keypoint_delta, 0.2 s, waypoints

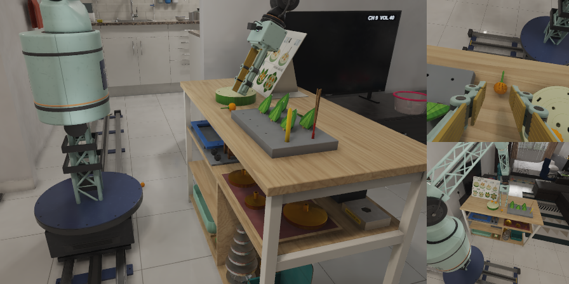R 102 286 1170, -44 87 -20, -31 6 95, 46. Camera 1119, 0 40 92, 100 0 0

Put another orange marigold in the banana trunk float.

R529514502466485503471481505
